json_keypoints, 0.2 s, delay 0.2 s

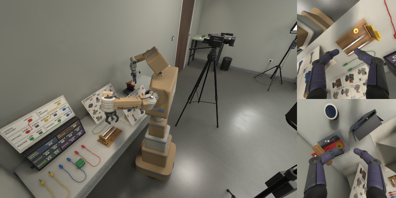R 436 -402 1057, 0 0 -100, -64 77 0, 38, tips 0 -28 146, 0 27 146. L 360 311 1064, 0 0 -100, 74 67 0, 39, tips 0 28 146, 0 -27 147. Base. Camera -214 1035 2033, 24 -74 -63, -95 -30 0
{"right": {"points": [435.7, -402.5, 1177.1, 454.0, -424.4, 1057.0, 417.1, -380.0, 1057.2], "thumb": [0.0, -27.8, 145.5], "index": [0.0, 26.6, 146.4]}, "left": {"points": [360.1, 310.9, 1184.2, 381.3, 330.8, 1064.1, 337.7, 291.6, 1064.2], "thumb": [0.0, 28.2, 146.1], "index": [0.0, -27.0, 146.5]}, "base": [0.0, 0.0, 0.000]}

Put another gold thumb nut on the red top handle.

{"right": {"points": [435.9, -403.4, 1176.7, 454.6, -425.0, 1056.6, 416.5, -381.2, 1056.8], "thumb": [0.0, -27.6, 145.1], "index": [0.0, 26.7, 146.0]}, "left": {"points": [362.8, 339.4, 1122.3, 371.4, 368.5, 1002.5, 354.6, 312.0, 1002.1], "thumb": [0.0, 28.1, 146.1], "index": [0.0, -27.6, 146.8]}}
